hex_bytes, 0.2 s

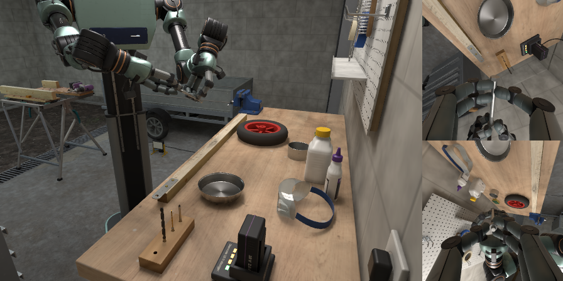R -105 159 785, 77 48 42, -60 34 72, 3, tips 0 -13 145, 12 9 146, -12 7 146. L -48 204 815, -25 81 -53, 60 -30 -74, 0, tips 0 11 129, 12 -6 130, -12 -7 130. Camera 1390, 0 38 92, 100 0 0

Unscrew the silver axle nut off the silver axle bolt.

8068027FF805800541FFF8008077FA8007EF7F98007EC7F9800800800800800800FF5800800800800800800800800800
